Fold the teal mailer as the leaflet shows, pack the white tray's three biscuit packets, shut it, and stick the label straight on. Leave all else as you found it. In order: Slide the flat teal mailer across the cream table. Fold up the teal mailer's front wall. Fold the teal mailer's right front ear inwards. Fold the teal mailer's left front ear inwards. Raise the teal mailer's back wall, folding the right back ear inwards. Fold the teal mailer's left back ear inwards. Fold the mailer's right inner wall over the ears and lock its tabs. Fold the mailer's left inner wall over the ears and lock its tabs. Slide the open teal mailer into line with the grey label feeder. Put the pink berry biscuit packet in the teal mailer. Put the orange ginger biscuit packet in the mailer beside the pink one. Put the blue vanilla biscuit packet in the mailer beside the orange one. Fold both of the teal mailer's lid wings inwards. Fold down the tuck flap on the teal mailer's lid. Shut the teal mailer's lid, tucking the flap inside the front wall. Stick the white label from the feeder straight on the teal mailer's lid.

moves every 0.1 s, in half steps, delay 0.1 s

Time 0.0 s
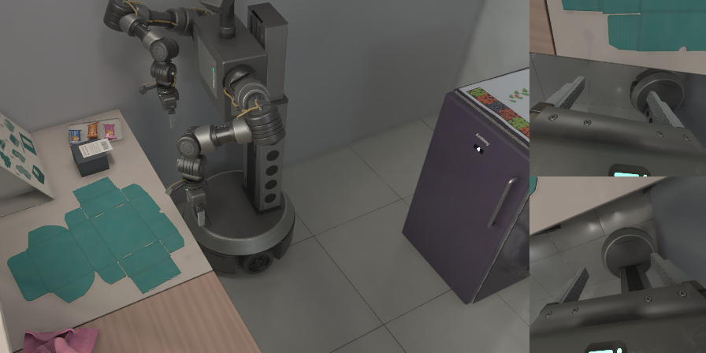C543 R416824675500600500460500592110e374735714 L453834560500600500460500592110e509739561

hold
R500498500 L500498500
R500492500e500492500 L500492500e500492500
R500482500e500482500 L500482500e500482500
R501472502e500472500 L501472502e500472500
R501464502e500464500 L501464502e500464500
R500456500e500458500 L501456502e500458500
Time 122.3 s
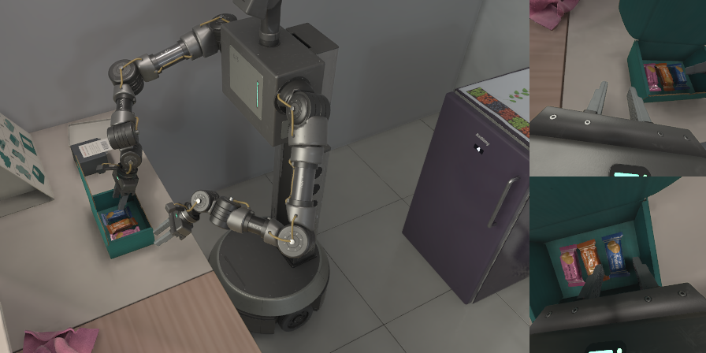C543 R383841580464592484454498589052e389756645 L423836532425564482477500597036e534803507

R503438523476488525500
R486452538481476521500
R475462550483468518500
R474462552483466518500 L497498501
R477462551483466518500 L483488493499512502500
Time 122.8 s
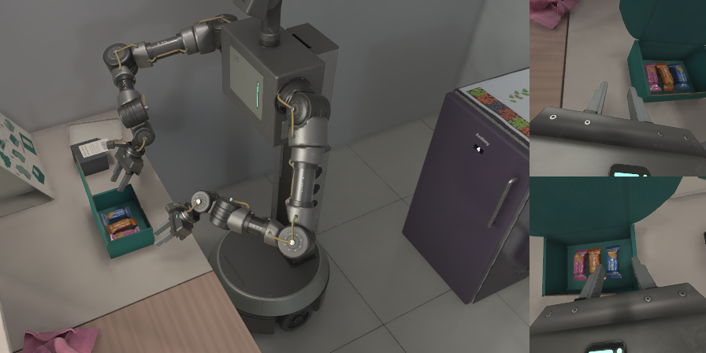C543 R381830587454580463440503580049e383753661 L423836532425564483477500597036e534803507

R479462551484466519497e490490650 L469478482500526504500
R477462547484468519500 L461472475501534505500
R472462544483466518500 L460472474502536504500
R467468536484466516500 L459470478502538504500
R462472529485464514497 L460470477501538505500
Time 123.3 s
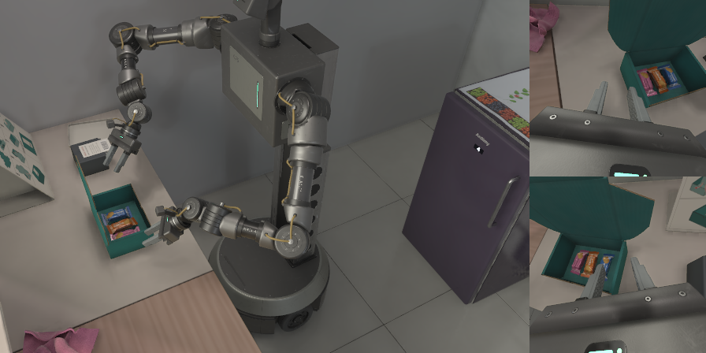C543 R374820600457566438419501558046e382751702 L414830527421561503503499600036e528794499

R459480515486462508500 L460470477501538505500
R456486507488460505497 L460470474501536505500
R452490499492458502500 L459470476501536505500
R448494497493458503497 L460470477501536505500
R445494495492458502500e492484486 L460470477501538505500
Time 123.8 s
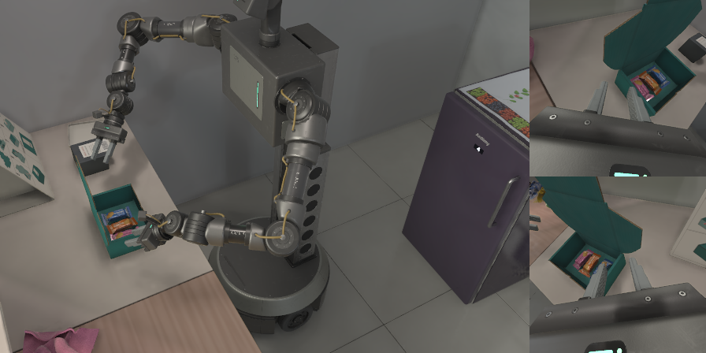C543 R363816602478558422404501528037e385749713 L404823521423557529534499594036e519785494

R447496494493460500500e489488475 L463470476501538505500
R447494494493460500500e486492464 L463470476501538505500
R452498495495462501500 L465470477501534505500
R467496497495472501500 L475478483501524503500
R487498499
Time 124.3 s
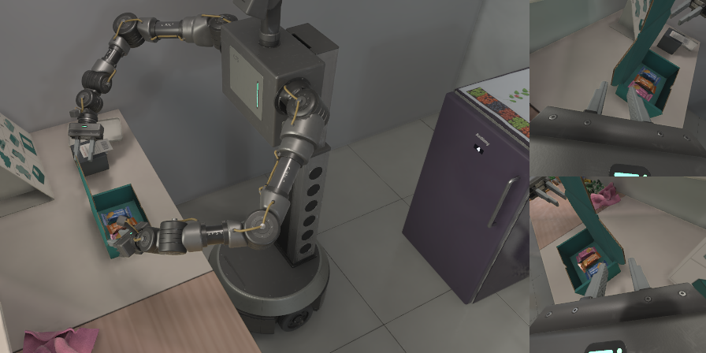C543 R351816601503553415400501496037e382747706 L395816516432553550560500580036e504774492

L500498500500502500500
hold
hold
hold
hold
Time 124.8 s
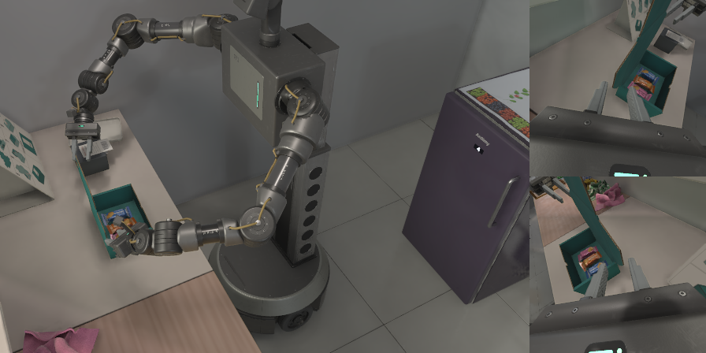C543 R351816601504553415400501495037e382748705 L395816516433553551560500580036e503773492

hold
R499500502 L500500500
hold
R500500500
hold
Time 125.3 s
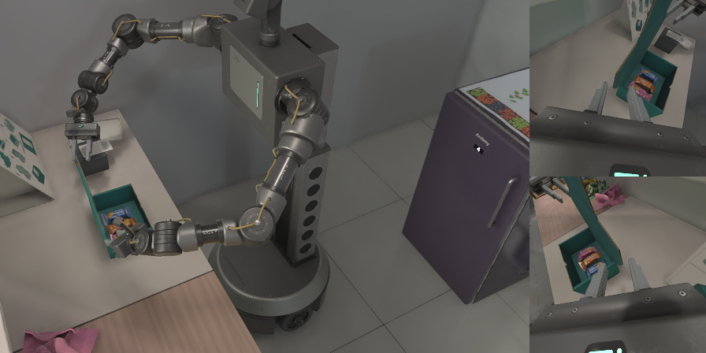C543 R350816601504553415400501495037e382748705 L395816516433553551560500580036e503773492

hold
R500510484500500500497 L487510511500500500496
R502520466 L471520522
R501528454 L461528530500500500497
R501528459500502500497 L463528527500500500497
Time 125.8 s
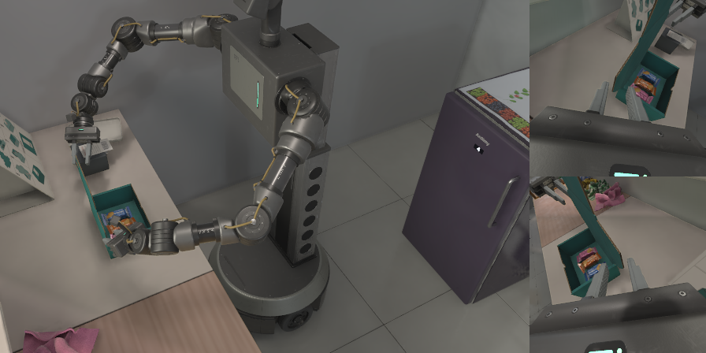C543 R351818597504553415400501495034e382749702 L392818518433553551560500580030e500774494

R507518476 L482518519500500500497
R514506492500500500497 L500506512500500500497
R519498504 L514498511500500500497
R520498505502500501497 L518498513500500500497
R518500506 L515500514500500500497
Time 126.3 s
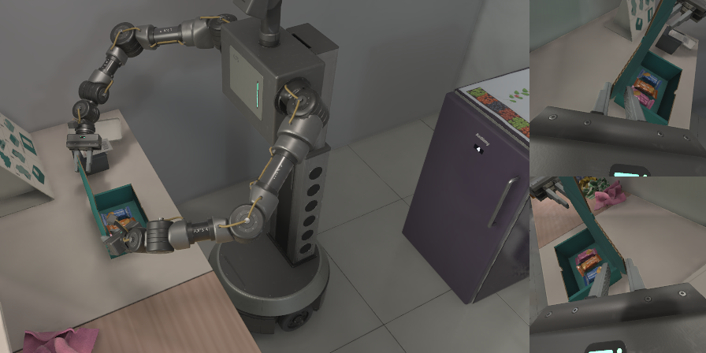C543 R353821593504553415400501496025e382752698 L390821522433553551561500580023e497776497

R517500503499502502497 L511502513500498500497
R521504501495514504500 L511504516499486506497
R525504501493528508497 L516506521497472510497
R531504502492538509500e515526537 L521506524496462514497
R531502502491540511497e516530528 L521502524496460514497
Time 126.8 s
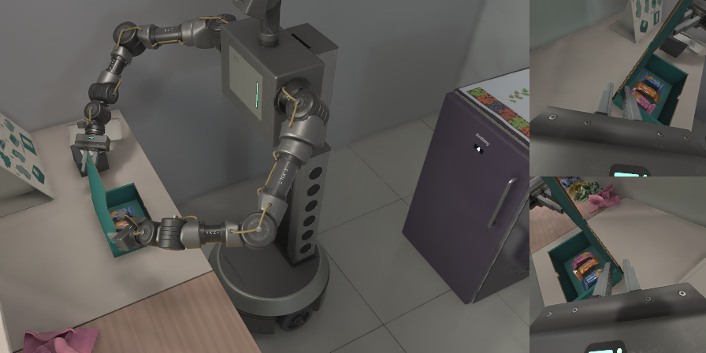C543 R359822593488550414401496512019e384755705 L393823527423551539547505588016e509786498

R530504501491540511500e517538519 L519502523496460514497
R528504500489540510497e518548508 L515504523498460515497
R525506496489540507500e516552496 L512506523499460513497
R522506494489540507497 L507506523502460513497
R522508490490540506500 L506506522502458513500
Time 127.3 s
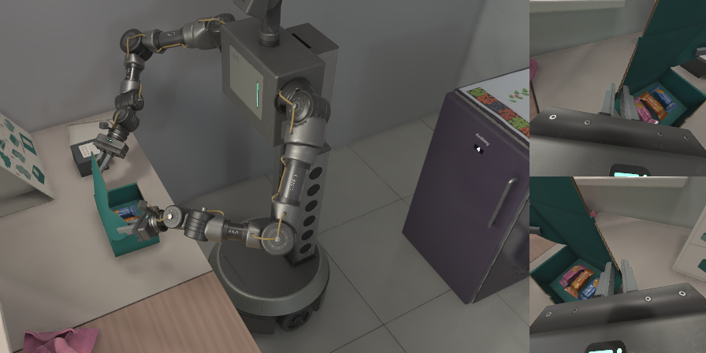C543 R365823594456541420411491544012e388766707 L397823532410542510515509598009e521801507

R521508492490540506497 L504508521502458513497e513562573
R521508489489540503500 L503508523503458511500
R517506491489542503497 L501508517503458511500
R514504488490542501500 L499506518505458508497
R509502489491544499500e542578409 L498504515504456505500
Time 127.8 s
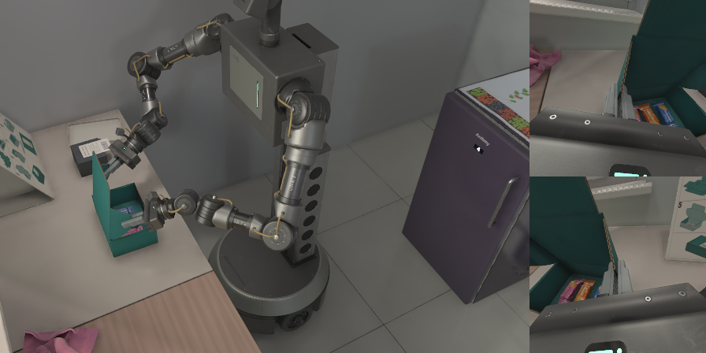C543 R370824591431534436431495572004e396786695 L398824538408533480480506598002e521815527

R508500486492544498500e551578398 L496504514507456504500
R511502486490542497497e575588398 L495506516506458506500
R516508489487538502500e612610420 L501512517503462511500
R521518496485532510500e637612446 L508520518500468519507
R525530505482520519500e622588482 L516534516495482525500
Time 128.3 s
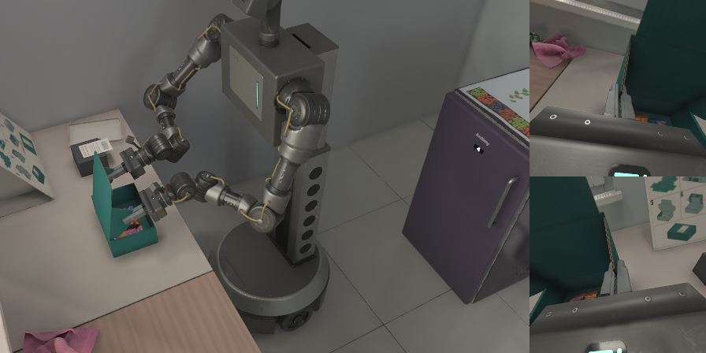C543 R373825588415529457455501589002e410803677 L397825541416529453451500587002e512820548

R524542510480508525500e592558506 L521544515490494529500
R521550512481502528507e572542515 L519552511486500531500
R517552510483500525500e567534505 L515554509485500529500
R509538505489500514500e544522500 L509540505492500518500
R502520501
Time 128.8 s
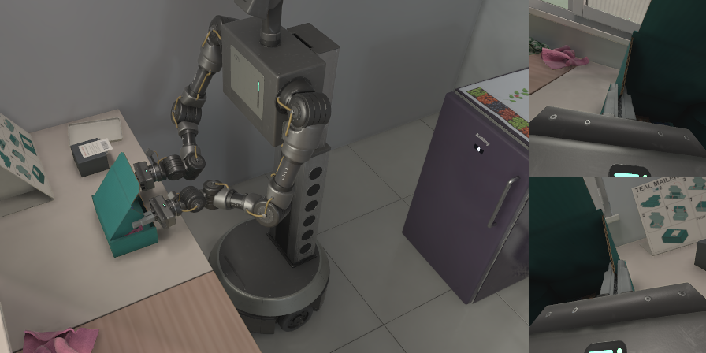C543 R379835591409500459460506591003e435819675 L403835545415500448448495585003e517823557

hold
R498502499501500498500
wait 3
R498502499501500498490 L496504500501500498513
hold
hold
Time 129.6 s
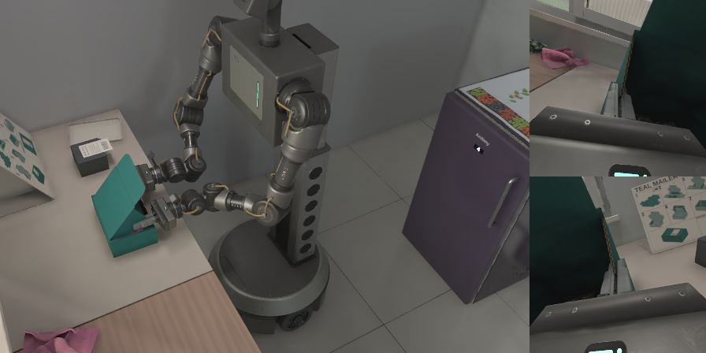C543 R379835591408500460460506591003e435819675 L403836545415500447448494585002e517824558

hold
L497500501
hold
L518498513
L554498534
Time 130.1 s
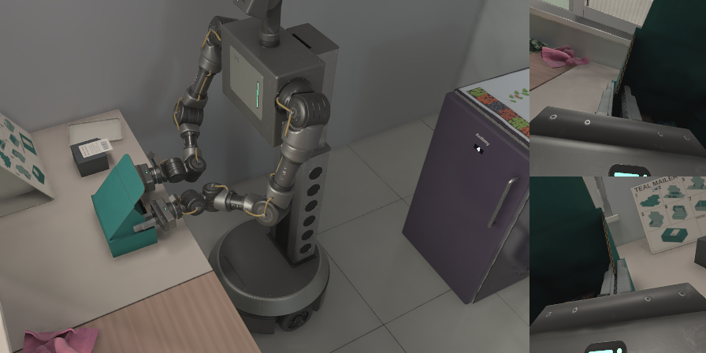C543 R378835591408500460460506591002e435819675 L402836545415501447448494585015e517824558

L572494547499506497495
L562484544499514495500e564506475
R500502500503498499500 L539476532499524490500e550498446
R499504502505492503500 L522472525501530487500e541490427
R498504503508490502500e493498531 L515470523501534482497
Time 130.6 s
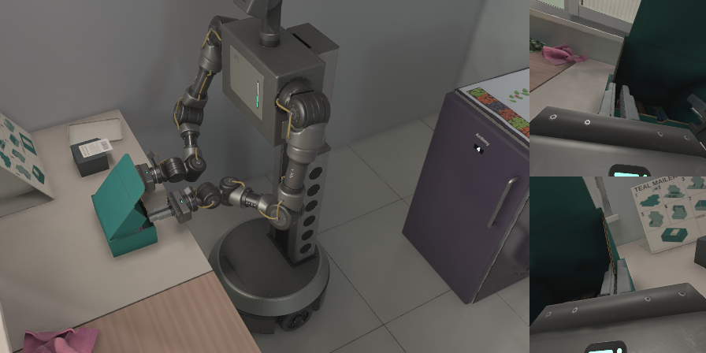C543 R378835591409500459459505591002e434819677 L416833554410505457457497590010e531825551

R497502505510488503500 L512466523501534482500
R497502505508492502500e498500527 L512466523500536484500
R496502502504494500500 L512466523500536484500
L510466522501536482495
L510466522501536482500
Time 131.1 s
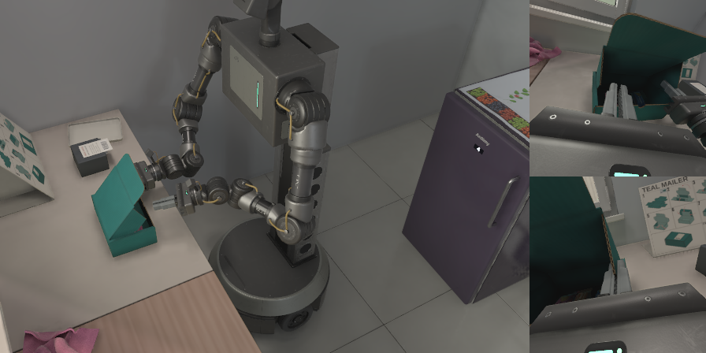C543 R378835592412500453453499588002e433818682 L419824560403520485485501599000e536818530

L507464523501536482500
L504460525500534481500
L494452529498534480500
L481444533495532476500
L470438535494532475500
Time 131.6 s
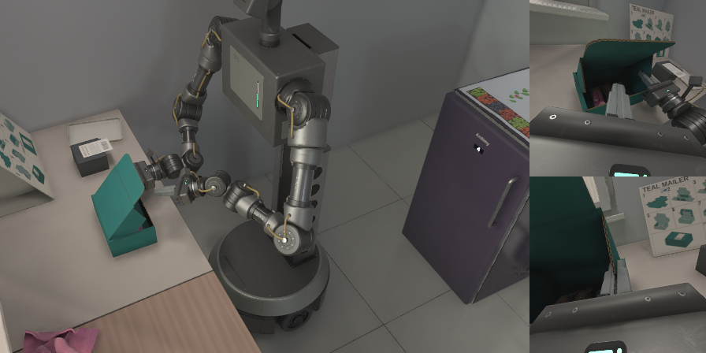C543 R378835592412500453453499588002e433818682 L420814567407535513514501599000e526802507

L466436533492530474500e349340410
L465436532493530473500
L465436528491530472500
L460446528491528472500
L453462528493522473500
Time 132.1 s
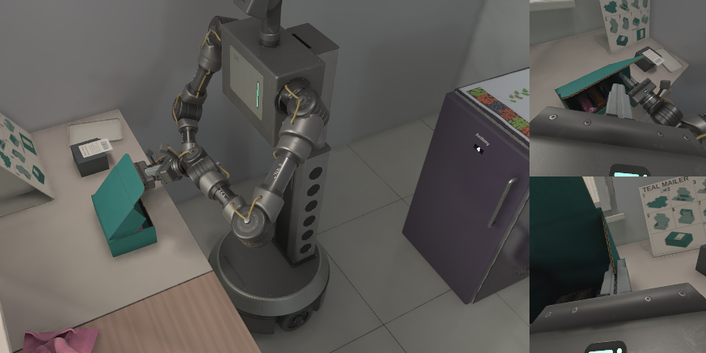C543 R378835592412500453453499588002e433818682 L412798575422554532539502592000e492765494

L436486529492516474500
L416512527492508479500
L417532525491502483500
L435540524494500487500
L471540522497496493500
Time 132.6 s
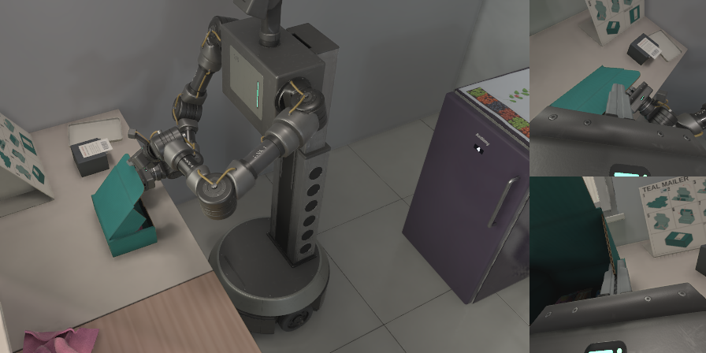C543 R378835592412500453453499588002e434818682 L397798581435568534547500588000e475755504

L507538520500488500500
L528542519501482505500e506538510
L532550517503478507500
R499502497 L524558514503476507500
L514564508503474507500
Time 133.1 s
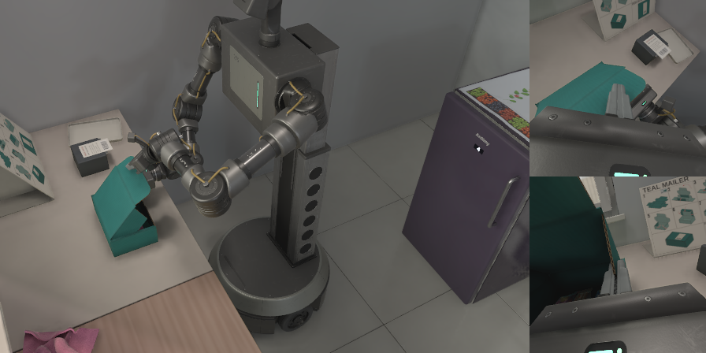C543 R378836592412499452452499588002e434819682 L397809586431568526536501593000e473764510

L502568501503472507500
L487568490502472508500e518558520
L477562484500472507500
L464554479500472507500
L453540474501476505500
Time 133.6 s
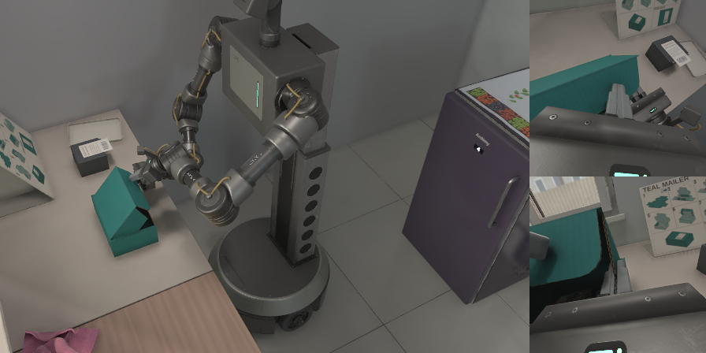C543 R378836592412499453453499588002e434819682 L395822585423563512516501599000e476775514

L445530467501484503500
L452516471
L472508481
L505498499500504500500e502492492
L542490516501514498500e514490476
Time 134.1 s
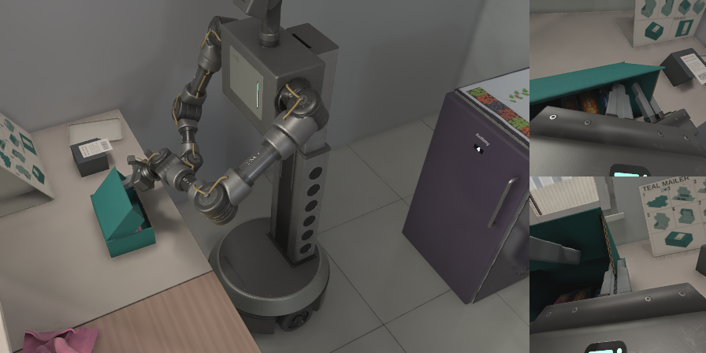C543 R377835592412501453453498588002e433818682 L386828580421561503505500600000e475778518

L558476523499524497500e519484465
L556464519499532495500
L539450509497536493500
L522438499496538491500
L511434490495540488500
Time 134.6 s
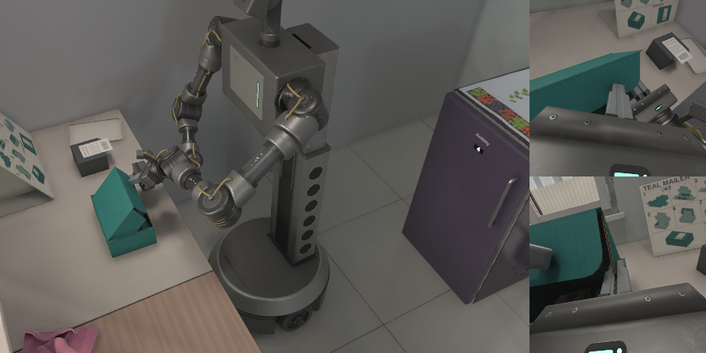C543 R378835592412501453453499588002e433818682 L397820584426564521528501596000e477770509

L506432485496540486500e490414466
L503444483495540488510e491418472
L499464478494540490500e496438479
L494484475494542490520
L490492473493542491500
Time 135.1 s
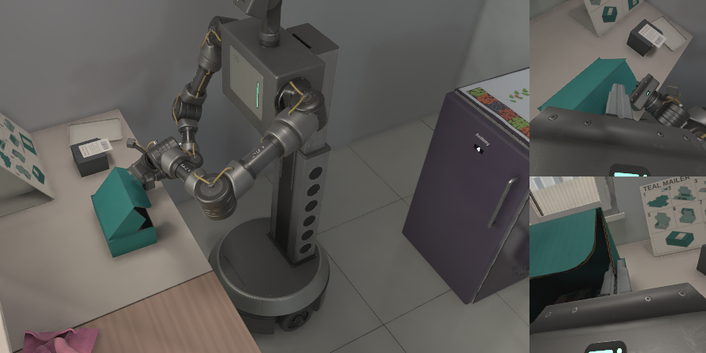C543 R378836592412500453453499588002e433819682 L398808580443571540558501581000e476753502

L491496472493542491529
L491502472492540490500
L490512471492540493532
L487522471492540493500
L489522475495532497500
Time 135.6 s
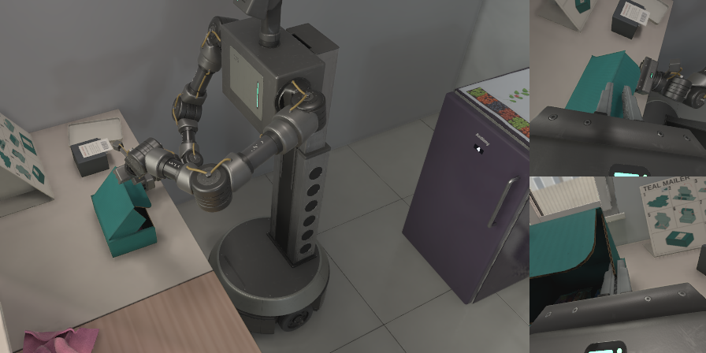C543 R378836592412500453453499588002e433819682 L395808572464577552583500556031e472746505

L494512487497518498500
hold
hold
hold
L500514500500500500500
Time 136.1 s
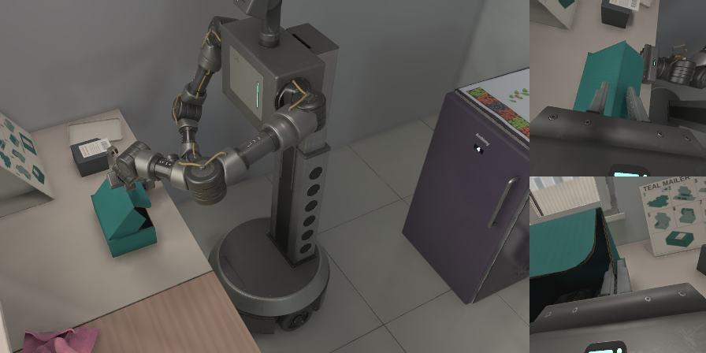C543 R378836592412500453453499588002e433819682 L394811570472579554589500547032e470745507

L500526500
L501534498500502500500
L501532498
hold
R500500500500500500514 L500510500
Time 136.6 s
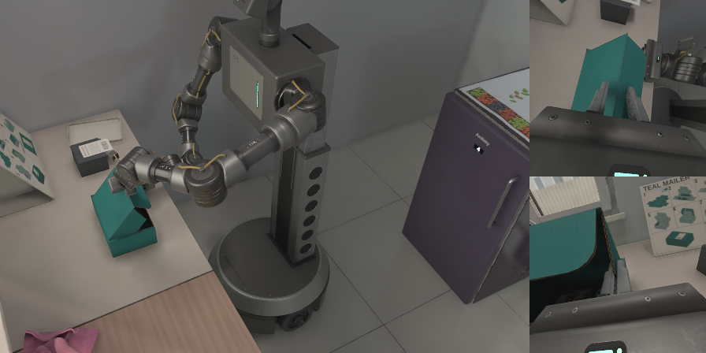C543 R378836592412500453453499588002e433819682 L394816570472579555589500546032e470748507

hold
hold
hold
R505500503
R532500517e538514522
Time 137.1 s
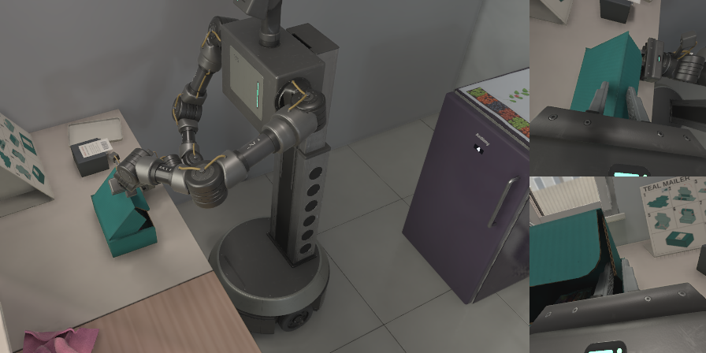C543 R378836592412500453453499588016e434819682 L395817570472579555589500546032e470749507

R564500533e575526542
R582498542e595530552
R585492537501500498492e591524547
R588480508502492492500e567514533
R588464473506484485484
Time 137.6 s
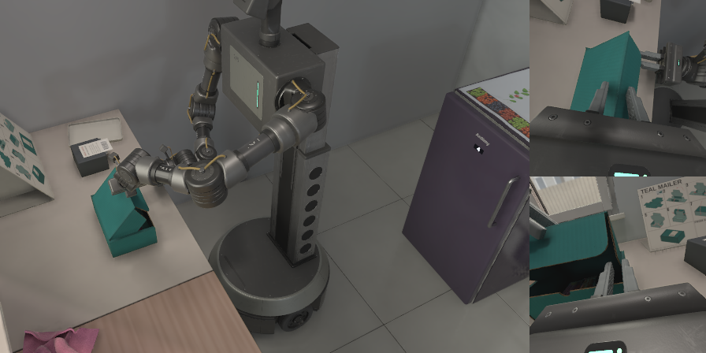C543 R392835599412501452452499588016e449824691 L394817570472579555589500546032e470749508

R578448446507478483500
R564442431508474486500
R541438422506474490500
R521440422504476493500e465496454
R491458437502484497500
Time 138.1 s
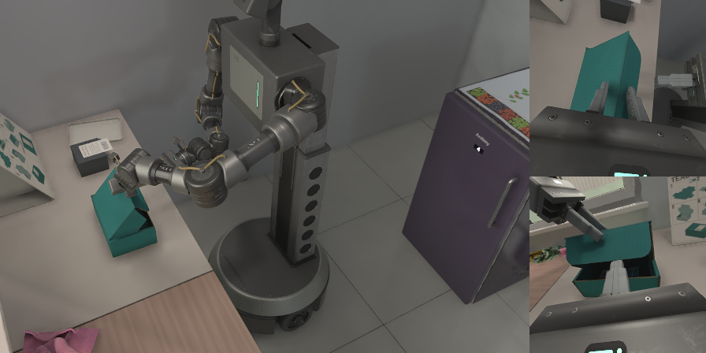C543 R410822585424515437436500577000e452825686 L394817570472579555589500546032e470749508

R471480459
R472494481
hold
hold
hold
